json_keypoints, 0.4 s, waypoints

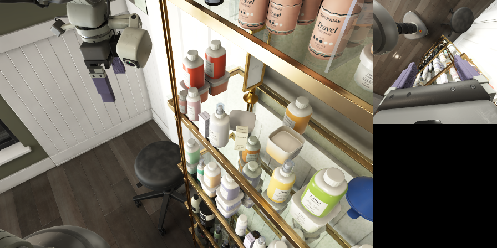R 145 400 212, 0 0 -100, 0 100 0, 94. Camera 377 -79 602, -10 66 -74, 100 7 -7
{"arm": {"points": [144.7, 400.0, 331.5, 144.6, 342.9, 211.6, 144.6, 456.9, 211.5]}}

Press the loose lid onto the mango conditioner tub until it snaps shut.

{"arm": {"points": [144.9, 400.1, 226.9, 144.9, 343.2, 106.9, 145.0, 457.2, 106.9]}}
